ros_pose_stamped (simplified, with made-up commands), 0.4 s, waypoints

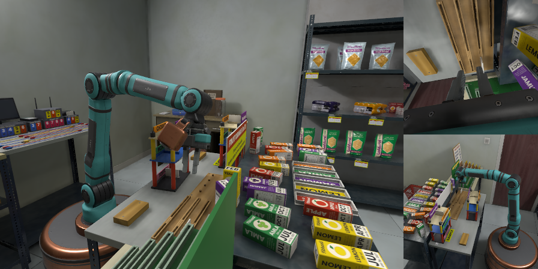R 731 189 174, 16 -23 -96, 81 59 -1, 23. Base. Camera 1304 -169 458, -79 56 -24, 57 82 1
pose: {position: {x: 0.7310, y: 0.1891, z: 0.1737}, orientation: {x: 0.447, y: 0.883, z: -0.066, w: 0.123}}
gripper: {position: 0.0234}
base: {forward: 0.0000, left: 0.0000, turn_left: 0.000}

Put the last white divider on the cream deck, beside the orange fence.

pose: {position: {x: 0.8240, y: 0.1170, z: 0.0765}, orientation: {x: 0.454, y: 0.868, z: -0.092, w: 0.176}}
base: {forward: 0.0000, left: -0.0001, turn_left: 0.000}
